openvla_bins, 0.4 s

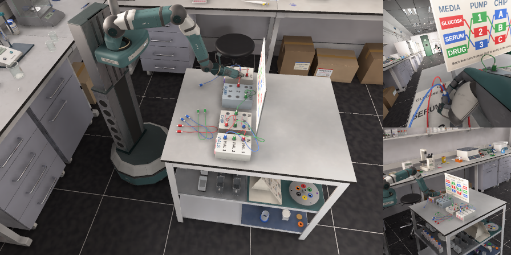R 308 -340 1698, 66 -6 75, 68 48 -55, 2, tips 19 34 107, 18 56 109, 7 45 62. Base. Camera 1173, -5 -65 -76

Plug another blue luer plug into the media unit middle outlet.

127 129 129 128 128 128 1 128 128 128 128 128 128 128 128 128 128 128 128
